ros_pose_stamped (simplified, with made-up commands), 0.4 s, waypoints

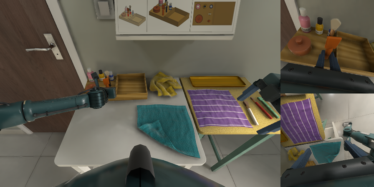R 348 -354 206, 9 17 -98, -100 0 -9, 110. L 602 174 64, 82 4 -57, 5 -100 1, 16. Base. Head 0 46. Camera 110 0 539, 70 0 -72, 0 -100 0
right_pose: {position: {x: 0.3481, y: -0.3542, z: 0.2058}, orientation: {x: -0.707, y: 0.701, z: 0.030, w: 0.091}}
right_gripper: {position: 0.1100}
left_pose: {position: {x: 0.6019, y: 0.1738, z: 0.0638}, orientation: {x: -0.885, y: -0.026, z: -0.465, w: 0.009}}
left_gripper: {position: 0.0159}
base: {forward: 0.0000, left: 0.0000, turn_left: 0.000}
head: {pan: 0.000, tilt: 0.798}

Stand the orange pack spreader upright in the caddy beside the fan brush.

right_pose: {position: {x: 0.3482, y: -0.3542, z: 0.2098}, orientation: {x: -0.701, y: 0.707, z: 0.032, w: 0.088}}
right_gripper: {position: 0.0700}
left_pose: {position: {x: 0.6020, y: 0.1738, z: 0.0637}, orientation: {x: -0.885, y: -0.026, z: -0.465, w: 0.009}}
left_gripper: {position: 0.0309}
base: {forward: -0.0001, left: 0.0000, turn_left: 0.000}
head: {pan: 0.000, tilt: 0.797}
